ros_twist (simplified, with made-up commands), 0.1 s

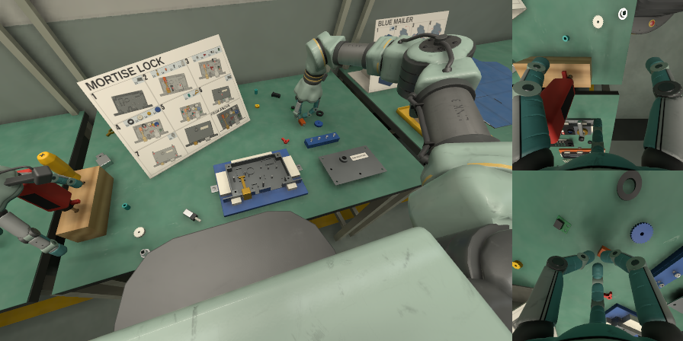R 628 -364 39, 11 1 -99, -99 -3 -11, 11, tips 0 -14 146, 12 7 146, -12 7 146. L 346 329 174, 0 0 -100, -87 -50 0, 142, tips 0 82 147, 71 -41 147, -71 -41 147. Base. Camera 94 -21 539, 54 -17 -82, -29 -96 0

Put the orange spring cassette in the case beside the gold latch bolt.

right_twist: {linear: {x: 0.000, y: 0.000, z: 0.000}, angular: {x: 0.00, y: 0.00, z: 0.00}}
right_gripper: {position: 0.014}
right_thumb: {thumb_x: 0.000, thumb_y: 0.000, thumb_z: 0.000}
right_index: {index_x: 0.041, index_y: 0.025, index_z: 0.000}
right_middle: {middle_x: -0.036, middle_y: 0.027, middle_z: -0.001}
left_twist: {linear: {x: 0.000, y: 0.000, z: 0.000}, angular: {x: 0.00, y: 0.00, z: 0.00}}
left_gripper: {position: 0.142}
left_thumb: {thumb_x: 0.000, thumb_y: 0.000, thumb_z: 0.000}
left_index: {index_x: 0.000, index_y: 0.000, index_z: 0.000}
left_middle: {middle_x: 0.000, middle_y: 0.000, middle_z: 0.000}
cmd_vel: {linear: {x: 0.000, y: 0.000}, angular: {z: 0.00}}
